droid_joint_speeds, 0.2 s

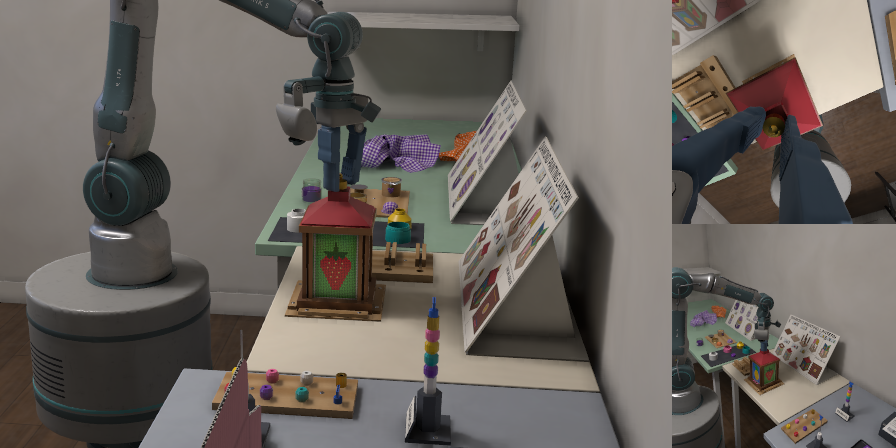R joints 65 1 112 0 67 -151, 203 -372 217, 0 -1 -100, -100 7 0, 25. Torso joints 26. Base. Camera -904 -1454 637, 68 66 -30, 70 -71 1

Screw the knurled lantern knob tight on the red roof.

[-0.06, -0.05, 0.05, -0.02, -0.02, 2.25, 0.82, 0.000, 0.000, 0.000, 0.00]
